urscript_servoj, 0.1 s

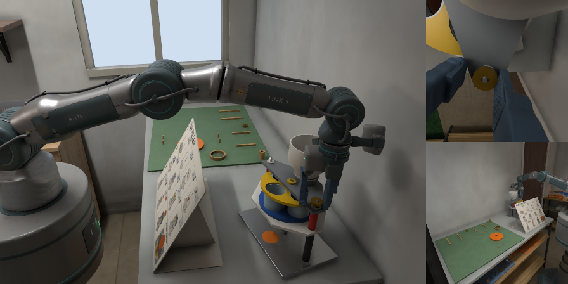R joints 14 65 36 0 79 93, 773 -186 221, 0 0 -100, 96 -30 0, 39. Torso joints 243. Base. Camera 424 -747 733, 12 86 -49, 99 -15 -1
servoj([0.2448, 1.1338, 0.6294, 0.0001, 1.3704, 1.6269])
rq_move(146)
set_torso([0.243])
set_base([0.000, 0.000, 0.0000])

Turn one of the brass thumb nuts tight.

servoj([0.2395, 1.1460, 0.6057, 0.0014, 1.3835, 1.4314])
set_base([0.000, 0.000, 0.0001])
